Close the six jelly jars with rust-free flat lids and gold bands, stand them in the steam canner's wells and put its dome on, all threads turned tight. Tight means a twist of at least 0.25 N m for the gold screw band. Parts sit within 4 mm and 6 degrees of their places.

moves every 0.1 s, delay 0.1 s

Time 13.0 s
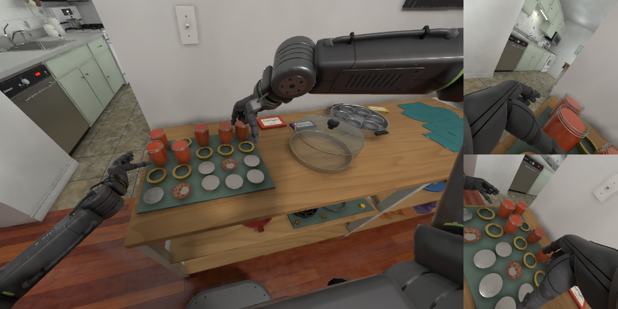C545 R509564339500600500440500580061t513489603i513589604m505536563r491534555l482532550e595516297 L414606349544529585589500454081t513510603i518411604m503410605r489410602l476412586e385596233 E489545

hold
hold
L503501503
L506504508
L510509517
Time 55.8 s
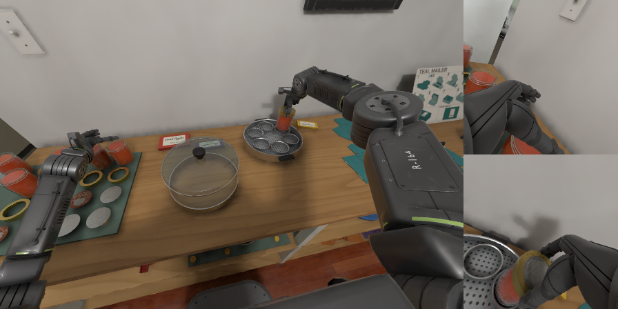C545 R565593416500600504515496599069t513498605i520580607m505579606r491536547l482535543e576544317 L382590365533530590594500466081t512511603i518411604m503410606r489410602l476412586e395603247 E489545

R499511498
R500508497
R500505497
hold
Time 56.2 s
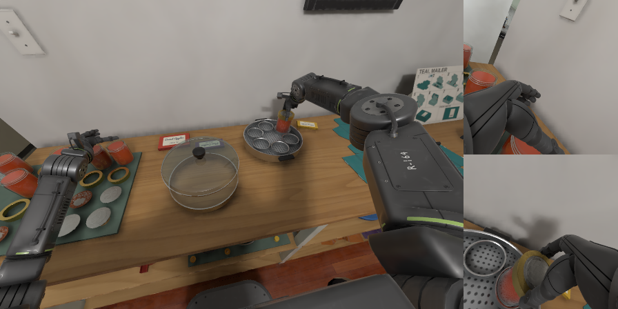C545 R565597416500600504515496599069t513498605i520580607m505579606r491536547l482535543e576545317 L382590365533530590594500466081t512511603i518411604m503410606r489410602l476412586e395603247 E489545

hold
R500499498
hold
hold
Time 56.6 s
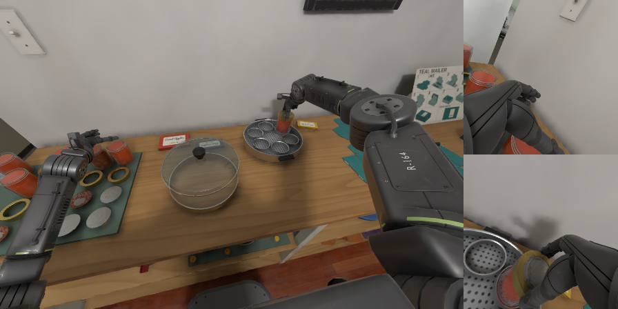C545 R565597416500600504515496599069t513498605i520580607m505579606r491536547l482535543e576545317 L382590365533529590594500466081t512511603i518411604m503410606r489410602l476412586e395603247 E489545

hold
R500500498t500518501i499494501m501490499
Rt500499500i500501500m500499500
Rm500501500
Rt500498500i500501500m500501500
Rt500499500m500502500
Rt500499500m500502500
Rt500498499m500504500
Rm500503500
hold
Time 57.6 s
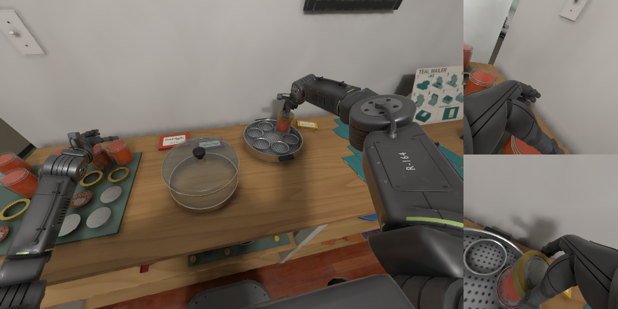C545 R565598417500600504515496599078t512493604i520582606m505584606r491536547l482535543e576545318 L382590365533529590594500466081t512511603i518411604m503410606r489410602l476412586e395603247 E489545

Rt500499500
Ri500499500
hold
hold
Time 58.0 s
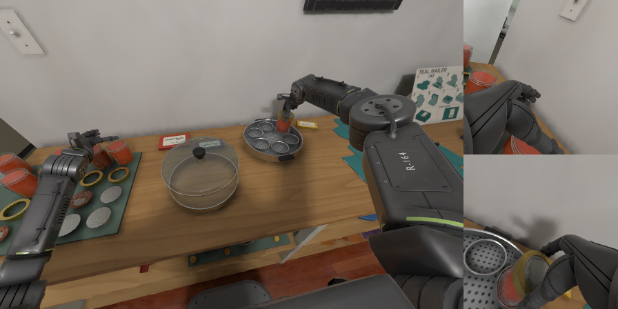C545 R565598417500600504515496599079t512492604i520582607m505585606r491536547l482535543e576545318 L382590365533529590594500466081t512511603i518411604m503410606r489410602l476412586e395603247 E489545

hold
hold
hold
Ri500501500
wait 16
Ri499499500
hold
hold
hold
